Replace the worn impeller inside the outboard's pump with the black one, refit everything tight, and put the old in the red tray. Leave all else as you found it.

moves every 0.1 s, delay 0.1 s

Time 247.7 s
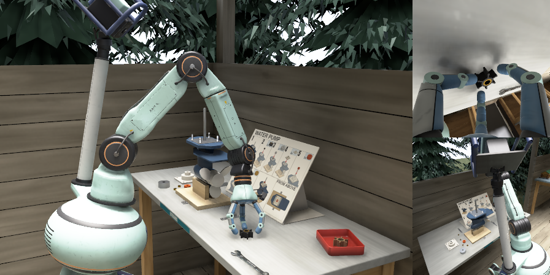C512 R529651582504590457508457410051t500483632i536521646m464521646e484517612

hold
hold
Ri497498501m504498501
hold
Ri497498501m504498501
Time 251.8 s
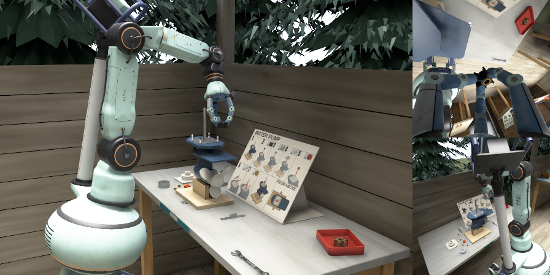C512 R508564631513591460527458414020t500483633i518508648m485507648e431494605

R479467554500493500500
R479474557500493500500
R480485557500494501500
R482495555500495501500
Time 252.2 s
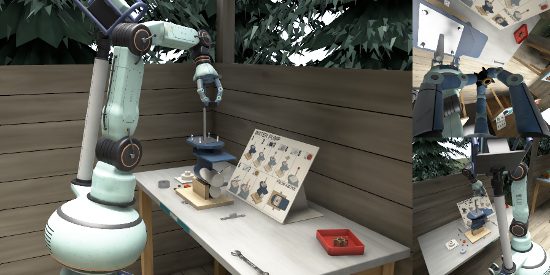C512 R499551655517590461536457417020t500483633i519508648m486508648e436494607

R486501544500497500500
R490503530500498500500
R495503515
hold
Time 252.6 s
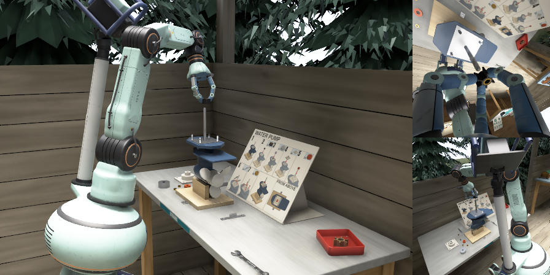C512 R493551671519590461540457419020t500483633i519508648m486508648e442496616

hold
hold
hold
R499505499500500498500
R498510497500500496500
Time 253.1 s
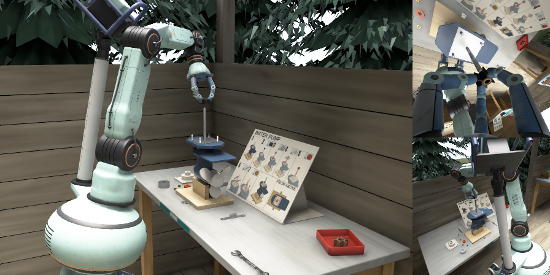C512 R493551671519590462540457419020t500483633i519508648m486508648e442497617

R498510497501500496500
R499509499501500497500
R500509500
R500508500
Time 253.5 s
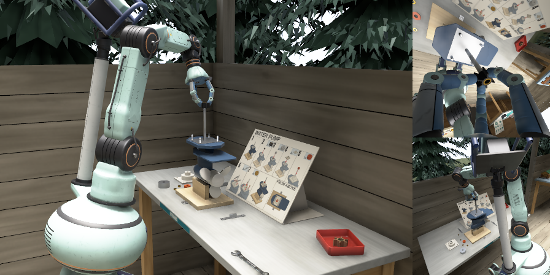C512 R492555670524590462538456419020t500483633i519508648m486508648e441496615

R500506500
Rm500499499
hold
hold
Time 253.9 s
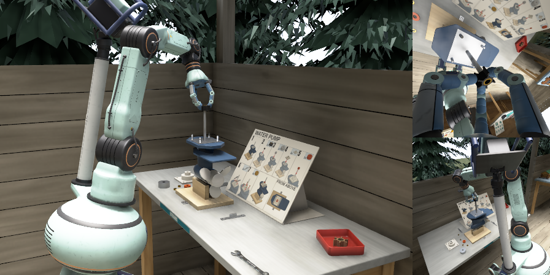C512 R492558671524589462537456419021t500483633i520508648m485508648e441496615

R500510500m503500499
R499522500i494498498m503500499
R500529500m502500499
R500532500
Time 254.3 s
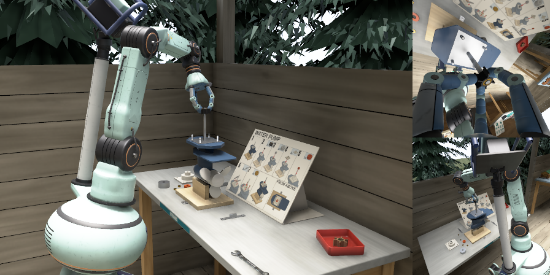C512 R492562671524589462537456419022t500483633i519509648m484508647e441496615

R499533500
R499534500
R500534500
R500532501
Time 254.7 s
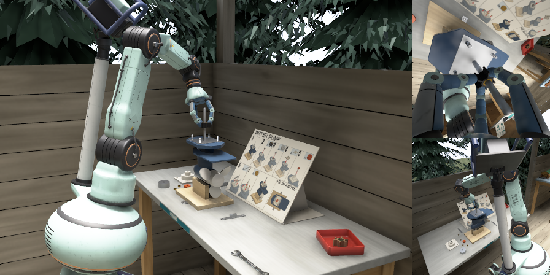C512 R492577671524589462537455419022t500483633i520509648m484508647e442497618

R500524500
R499515500
R499507500
hold
